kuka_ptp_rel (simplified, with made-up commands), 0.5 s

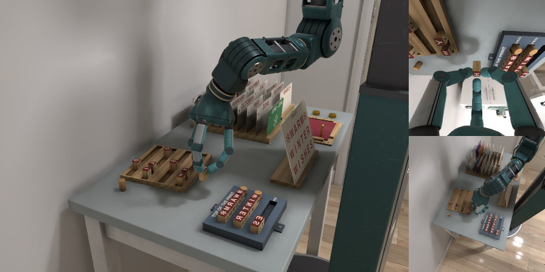R joints -79 -8 104 -31 -81 -73, 174 321 84, -8 41 -91, -94 28 21, 16, tips 0 -17 152, 14 8 152, -13 7 151. Torso joints 825. Base. Camera -238 854 472, 55 -72 -43, -80 -60 -1

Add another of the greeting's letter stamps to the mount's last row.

PTP_REL {A1 -28.56, A2 4.45, A3 -5.73, A4 -2.84, A5 -15.23, A6 26.79}
GRIP(12.0)
